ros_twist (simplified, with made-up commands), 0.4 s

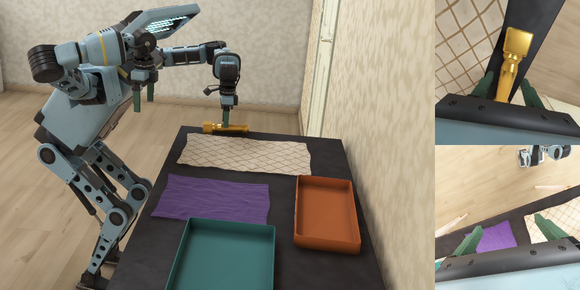R 336 -379 244, 0 0 -100, 0 100 0, 110. L 526 52 51, 0 0 -100, -28 96 0, 60. Base. Camera 952 -1958 827, -20 90 -39, 97 24 5

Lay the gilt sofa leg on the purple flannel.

right_twist: {linear: {x: 0.000, y: 0.000, z: 0.000}, angular: {x: 0.00, y: 0.00, z: 0.00}}
right_gripper: {position: 0.110}
left_twist: {linear: {x: 0.003, y: 0.000, z: -0.076}, angular: {x: 0.00, y: 0.00, z: 0.00}}
left_gripper: {position: 0.060}
cmd_vel: {linear: {x: 0.000, y: 0.000}, angular: {z: 0.000}}
